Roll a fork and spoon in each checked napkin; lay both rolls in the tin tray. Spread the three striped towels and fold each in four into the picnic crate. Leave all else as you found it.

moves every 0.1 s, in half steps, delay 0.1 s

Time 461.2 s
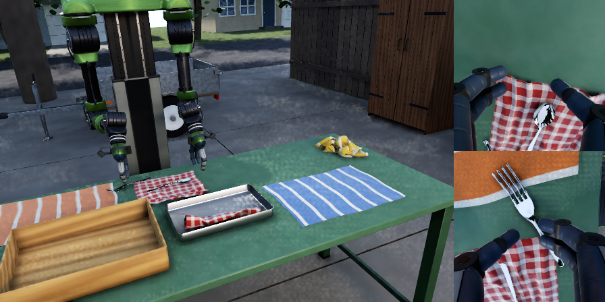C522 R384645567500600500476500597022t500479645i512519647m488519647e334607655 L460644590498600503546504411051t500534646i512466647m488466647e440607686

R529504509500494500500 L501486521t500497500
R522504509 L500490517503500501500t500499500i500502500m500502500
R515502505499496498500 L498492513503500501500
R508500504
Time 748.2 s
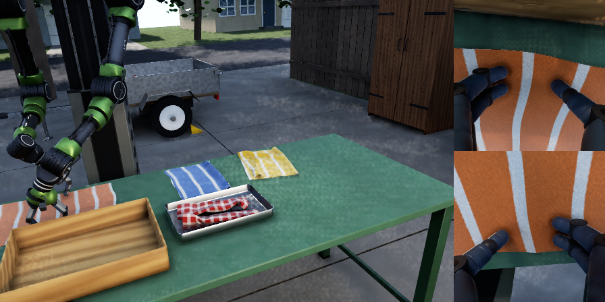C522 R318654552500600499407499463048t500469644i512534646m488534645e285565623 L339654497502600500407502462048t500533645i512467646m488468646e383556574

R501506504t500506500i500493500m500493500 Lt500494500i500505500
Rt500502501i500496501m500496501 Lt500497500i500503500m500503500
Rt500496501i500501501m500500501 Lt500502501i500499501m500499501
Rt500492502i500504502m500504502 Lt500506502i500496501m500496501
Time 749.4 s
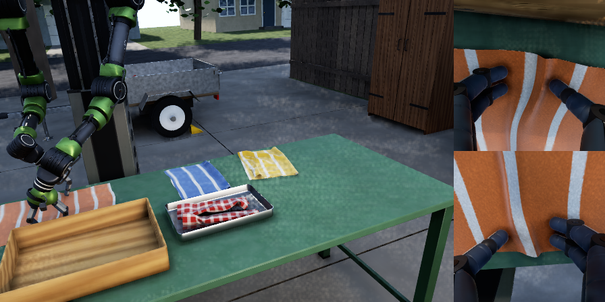C522 R319654552500600500407500463049t500466645i512532646m488532646e285565623 L339654497502600500407502462049t500533645i512466647m488467647e383556574

Rt500517496i500488498m500488498 Lt500486497i500512498m500512498
Rt500515496i500488498m500488498 Lt500484496i500512497m500512497
Rt500508498m500492499 L501506504501500497500t500490498i500508499m500508499
Rt500502500i500497500m500497500 Lt500496500
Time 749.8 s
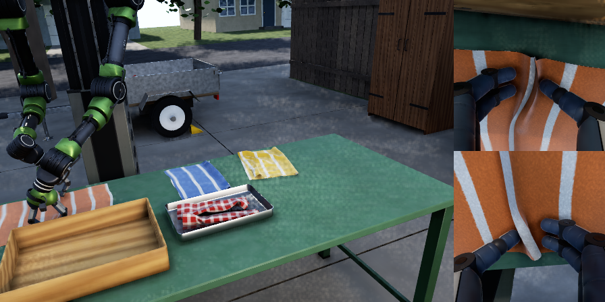C522 R318654552500600500407500463021t500482642i512520644m488520644e285565623 L339654497502600501407502462023t500519642i512478644m488478644e382556574

Rt500495502i500503501m500503501 L501502504t500501502i500501501m500501501
R501502504500500500500t500492503i500506502m500506502 Lt500502502i500500501
Rt500491504i500507503m500507503 Lt500505502i500498501m500497501
Rt500493503i500505503m500505503 Lt500507503i500497502m500496502
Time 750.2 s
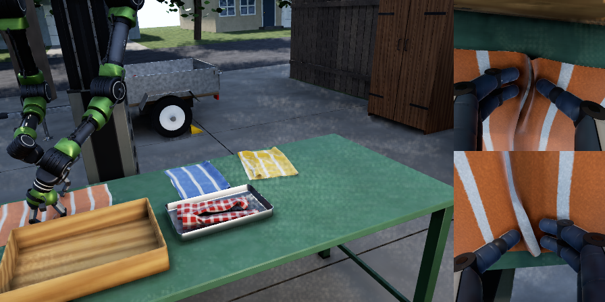C522 R318654552500600500407500463024t500479643i512521645m488521645e285565623 L339654497503600501407503462020t500517643i512479645m488480645e382555573

Ri500504502 Lt500508503
R499506503501500502500t500500501i500500501m500500501 L501504504t500506502i500499501m500499501
Rt500507498i500495499m500495499 Lt500506502i500500501
Rt500513496i500490497m500491497 Lt500501501i500501500m500501500
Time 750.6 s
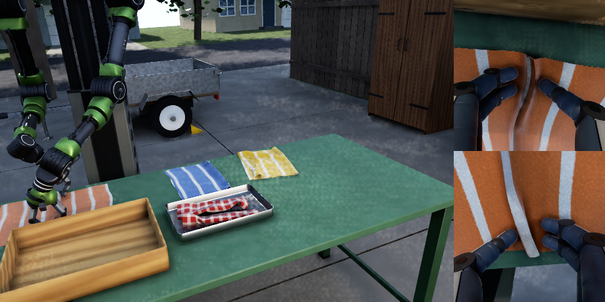C522 R318654552500600500407499463028t500477645i512522646m488523646e285565623 L339654497503600501407503462025t500520644i512478646m488478646e382555573

Rt500514495i500489497m500489497 L501506504501500497500t500495499i500505499m500505499
Rt500510497i500491498 Lt500489496i500509497m500510497
Rt500506498i500494499m500494499 Lt500487496i500511497m500511497
R501500504498500501500t500505499i500495499m500495499 L501502504i500509498
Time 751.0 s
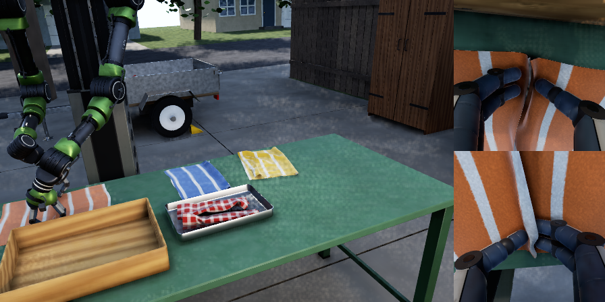C522 R318654552499600500407499463004t500491640i512512643m488513643e285565623 L339654497503600501407504462012t500513642i512484644m488484644e382555573

Rt500503500m500495500 Lt500494499i500506499m500506499
Rt500504500i500496500 Lt500496499i500505499m500505499
Rm500495499 Lt500496499i500504499
R499502503501500502500t500505499i500495499m500494499 Lt500495499i500504499m500504499
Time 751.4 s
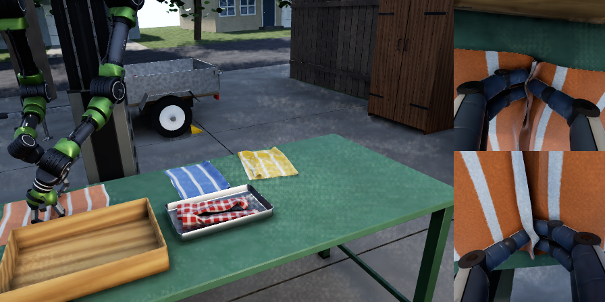C522 R318654552499600499407498463000t500493641i512509644m488511644e285565624 L339654498504600501407504462000t500506641i512490643m488491643e382555573

Rt500506498i500495498m500493498 L501498502501500497500i500504499m500504499
R501502502i500494498 Li500505499m500505499
R501502504499500503500m500493498 Lt500495498
Rt500506498 Lt500494498i500506499m500506499
